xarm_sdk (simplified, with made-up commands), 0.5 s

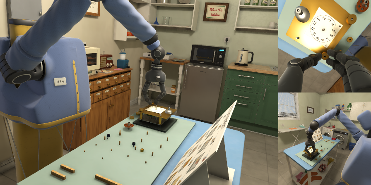R 552 261 104, -1 -1 -100, -79 -62 1, 12, tips 0 -19 176, 15 16 178, -15 15 177. Base. Camera 1141 -782 472, -53 81 -26, 82 57 8
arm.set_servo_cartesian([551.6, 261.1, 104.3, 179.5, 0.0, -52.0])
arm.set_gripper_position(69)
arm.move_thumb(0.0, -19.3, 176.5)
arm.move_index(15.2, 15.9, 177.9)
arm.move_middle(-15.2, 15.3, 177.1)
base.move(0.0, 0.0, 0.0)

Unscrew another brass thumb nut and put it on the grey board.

arm.set_servo_cartesian([549.7, 261.2, 103.3, 179.3, 0.3, 6.4])
arm.set_gripper_position(0)
arm.move_thumb(0.0, -11.1, 173.6)
arm.move_index(15.2, 11.6, 176.7)
arm.move_middle(-15.2, 10.9, 175.5)
